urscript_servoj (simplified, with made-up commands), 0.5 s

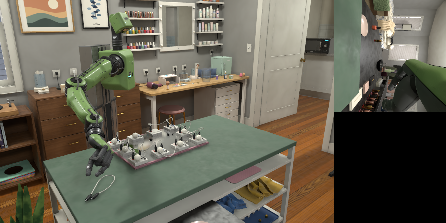R joints -19 81 56 -17 39, 375 -862 972, -4 -85 -53, 97 -16 18, 13, tips 15 27 124, 15 66 125, 6 44 74, -10 40 66. Torso joints 681. Base. Camera 844 -1531 1415, -29 91 -29, 96 29 -2
servoj([-0.3252, 1.4169, 0.9691, -0.2951, 0.6730])
rq_move(221)
set_thumb([0.015, 0.027, 0.124])
set_index([0.015, 0.066, 0.125])
set_middle([0.006, 0.044, 0.074])
set_ring([-0.010, 0.040, 0.066])
set_torso([0.681])
set_base([0.000, 0.000, 0.0000])

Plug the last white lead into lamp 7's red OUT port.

servoj([-0.3909, 1.3253, 1.1663, -0.6323, 0.6581])
rq_move(223)
set_thumb([0.015, 0.028, 0.124])
set_base([0.000, 0.000, 0.0003])
